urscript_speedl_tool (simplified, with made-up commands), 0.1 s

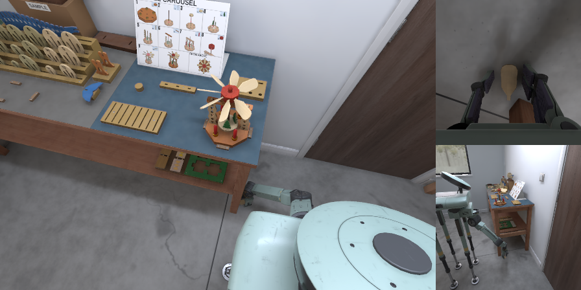R 199 1520 447, 0 100 0, 25 0 -97, 56. Base. Camera 1541, 0 86 51, 100 0 0

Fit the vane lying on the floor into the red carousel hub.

speedl(in_tool([-0.007, 0.008, 0.009, 0.00, 0.00, 0.00]), a=5)
rq_move(152)
set_base([0.000, 0.000, 0.00])
